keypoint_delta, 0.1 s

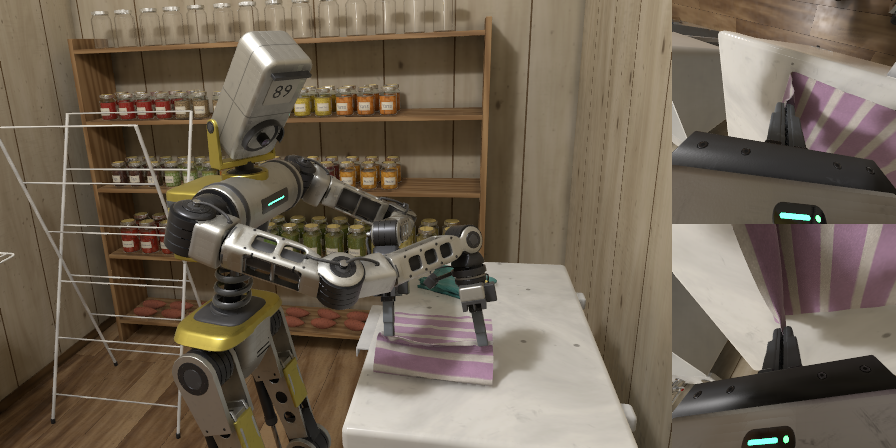R 275 594 1064, 16 95 -26, 24 22 95, 2. L 88 593 1116, -2 91 -41, 22 40 89, 2. Base. Camera 1535, -1 30 95, 100 4 0

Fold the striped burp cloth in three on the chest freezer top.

R499500494499501503498499495 L499500496497498497499502505 B500500509
